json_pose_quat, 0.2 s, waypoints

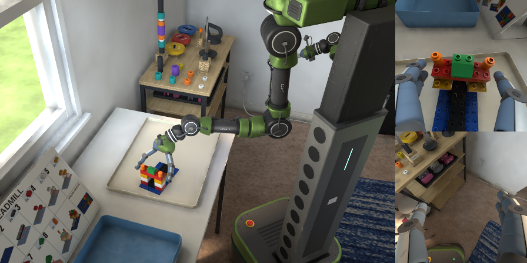R 512 -273 197, 72 1 -69, 1 -100 0, 126, tips 0 -75 146, 12 74 147, -12 74 147. L 147 670 77, -47 61 -64, 79 61 0, 126, tips 0 72 145, 12 -71 147, -12 -71 147. Base. Camera -880 1024 1166, 69 -36 -63, -44 -90 4
{"right": {"position": [0.512, -0.273, 0.197], "rotation": [0.002, -0.919, -0.006, -0.394], "gripper": 0.126, "thumb": [0.000, -0.075, 0.146], "index": [0.012, 0.074, 0.147], "middle": [-0.012, 0.074, 0.147]}, "left": {"position": [0.147, 0.670, 0.077], "rotation": [0.380, -0.398, -0.814, -0.186], "gripper": 0.126, "thumb": [0.000, 0.072, 0.145], "index": [0.012, -0.071, 0.147], "middle": [-0.012, -0.071, 0.147]}, "base": [0.000, 0.000, 0.000]}

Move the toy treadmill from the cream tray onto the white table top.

{"left": {"position": [0.147, 0.670, 0.076], "rotation": [0.380, -0.398, -0.814, -0.187], "gripper": 0.122, "thumb": [0.000, 0.069, 0.145], "index": [0.012, -0.067, 0.147], "middle": [-0.012, -0.068, 0.147]}}
